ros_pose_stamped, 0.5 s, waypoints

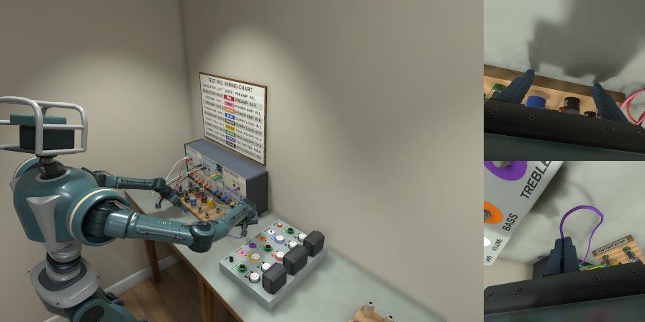R 607 -358 880, 34 33 -88, -71 71 -1, 3. L 601 79 826, 48 -12 -87, 24 97 0, 95. Base. Camera -278 -1027 1779, 71 54 -44, 60 -80 -2
right_pose: {position: {x: 0.6067, y: -0.3582, z: 0.8796}, orientation: {x: -0.371, y: 0.895, z: 0.092, w: 0.229}}
right_gripper: {position: 0.0025}
left_pose: {position: {x: 0.6012, y: 0.0791, z: 0.8256}, orientation: {x: 0.116, y: 0.959, z: -0.033, w: 0.255}}
left_gripper: {position: 0.0946}
base: {forward: 0.0000, left: 0.0000, turn_left: 0.000}

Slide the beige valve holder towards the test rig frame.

right_pose: {position: {x: 0.5522, y: -0.2905, z: 0.8276}, orientation: {x: -0.233, y: 0.965, z: 0.026, w: 0.116}}
right_gripper: {position: 0.0000}
left_pose: {position: {x: 0.5797, y: 0.0838, z: 0.9144}, orientation: {x: 0.115, y: 0.959, z: -0.034, w: 0.256}}
